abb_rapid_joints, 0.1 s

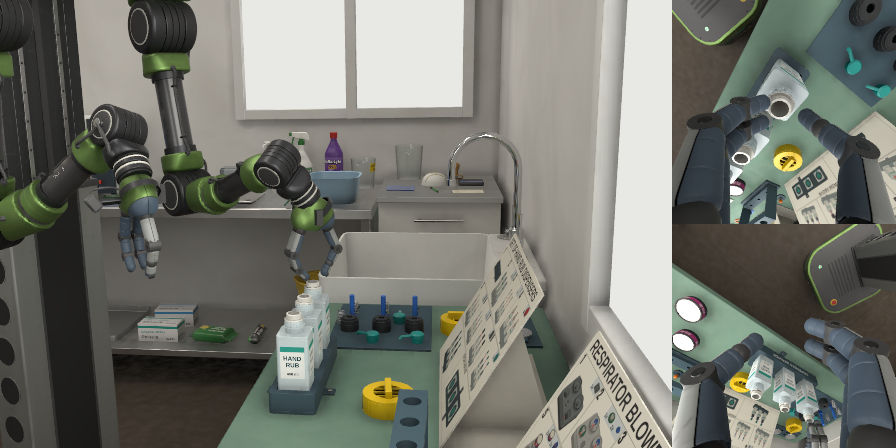R joints -13 -12 140 -23 -94 -151, 391 -195 283, 0 0 -100, -91 42 0, 41, tips 0 -30 145, 12 29 147, -12 28 146. L joints -16 4 108 -37 -94 -120, 504 165 197, 0 0 -100, 61 79 0, 28, tips 0 23 145, 12 -22 147, -12 -22 147. Torso joints 759. Base. Camera 1266 -1051 592, -49 85 -20, 87 50 -2
T_ROB_R: MoveAbsJ [-12.7,-12.3,140.1,-23.1,-93.7,-151.0], vmax, fine, tool0;
T_ROB_R: g_MoveTo 41.5;
T_ROB_R: Set_thumb [0.0,-30.0,145.4];
T_ROB_R: Set_index [11.5,28.8,146.7];
T_ROB_R: Set_middle [-11.5,28.4,146.1];
T_ROB_L: MoveAbsJ [-16.5,4.1,107.6,-37.0,-93.9,-119.7], vmax, fine, tool0;
T_ROB_L: g_MoveTo 28.3;
T_ROB_L: Set_thumb [0.0,23.2,145.3];
T_ROB_L: Set_index [11.5,-22.1,146.7];
T_ROB_L: Set_middle [-11.5,-22.2,146.7];
Set_torso [759.0];
Set_base [0.0,0.0,0.0];

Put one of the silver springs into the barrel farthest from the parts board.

T_ROB_R: g_MoveTo 41.3;
T_ROB_R: Set_thumb [0.0,-29.7,145.3];
T_ROB_R: Set_index [11.5,28.9,146.7];
T_ROB_R: Set_middle [-11.5,28.6,146.0];
T_ROB_L: MoveAbsJ [-15.3,3.4,109.8,-39.8,-98.3,-111.5], vmax, fine, tool0;
T_ROB_L: g_MoveTo 28.6;
T_ROB_L: Set_thumb [0.0,23.9,145.3];
T_ROB_L: Set_index [11.5,-22.3,146.7];
Set_base [0.1,-0.1,0.0];
